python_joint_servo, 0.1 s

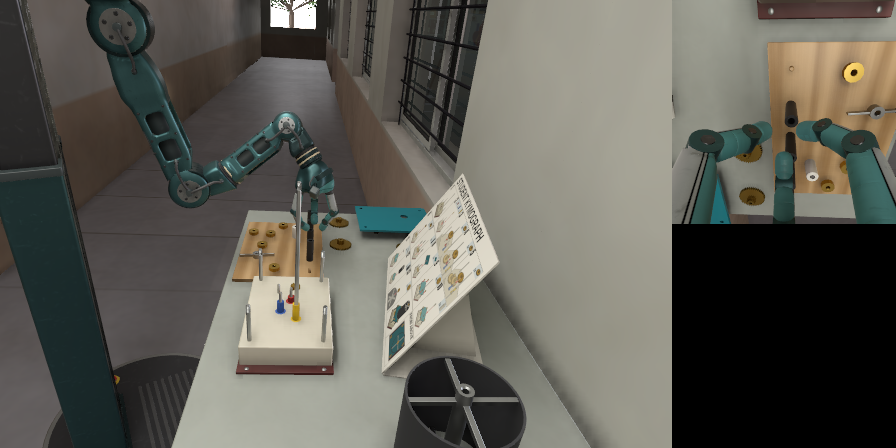R joints 16 10 118 -26 -94 -147, 436 -149 118, 3 -1 -100, -53 85 -3, 28, tips 0 -22 152, 20 11 152, -19 11 152. Torso joints 649. Base. Camera -30 -979 586, 48 76 -44, 86 -51 6
arm.servo_j([0.271, 0.178, 2.054, -0.453, -1.636, -2.558])
arm.gripper.move(0.028)
arm.move_thumb(0.000, -0.022, 0.152)
arm.move_index(0.020, 0.011, 0.152)
arm.move_middle(-0.019, 0.011, 0.152)
torso.move(0.649)
base.move(0.000, 0.000, 0.000)

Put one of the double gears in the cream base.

arm.servo_j([0.155, 0.237, 1.930, -0.479, -1.600, -2.486])
arm.move_thumb(0.000, -0.023, 0.152)
arm.move_index(0.020, 0.012, 0.153)
arm.move_middle(-0.020, 0.011, 0.152)
